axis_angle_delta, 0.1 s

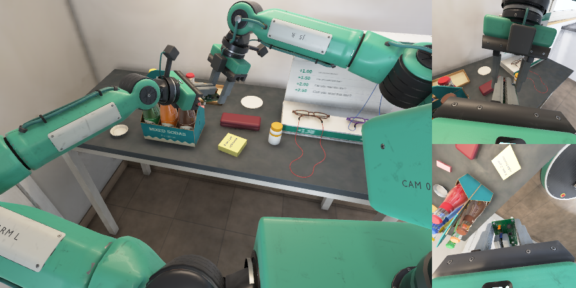R 597 239 248, -9 34 -94, -77 -62 -15, 44. L 590 256 268, 63 -70 -34, -77 -62 -15, 4. Camera -21 204 642, 72 4 -69, 5 -100 -1

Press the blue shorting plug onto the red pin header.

right position: 0.0 0.0 0.1; rotation: 0.98 -0.19 0.06 0.2; gripper: 3.4
left position: 0.0 0.1 -0.3; rotation: -0.16 0.94 0.31 0.1; gripper: 0.0
